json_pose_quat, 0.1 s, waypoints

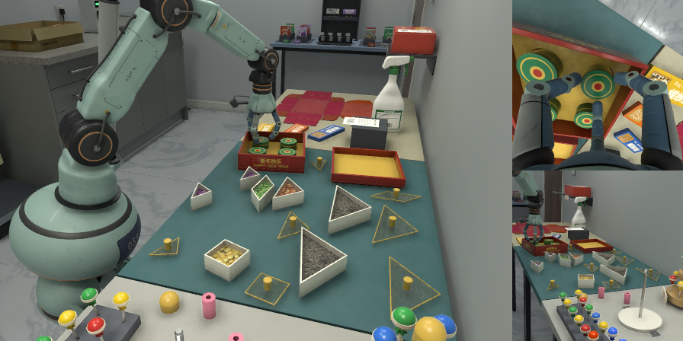R 363 346 58, -3 0 -100, 26 97 0, 55, tips 0 -35 146, 31 18 146, -31 18 146. Base. Camera 492 -881 537, -10 89 -44, 99 12 0
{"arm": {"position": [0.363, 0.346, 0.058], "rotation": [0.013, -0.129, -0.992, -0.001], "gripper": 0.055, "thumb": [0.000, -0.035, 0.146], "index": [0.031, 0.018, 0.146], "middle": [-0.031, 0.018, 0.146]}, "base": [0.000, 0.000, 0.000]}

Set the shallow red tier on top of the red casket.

{"arm": {"position": [0.363, 0.346, 0.068], "rotation": [0.011, -0.129, -0.992, -0.001], "gripper": 0.041, "thumb": [0.000, -0.028, 0.145], "index": [0.022, 0.013, 0.144], "middle": [-0.021, 0.012, 0.144]}}
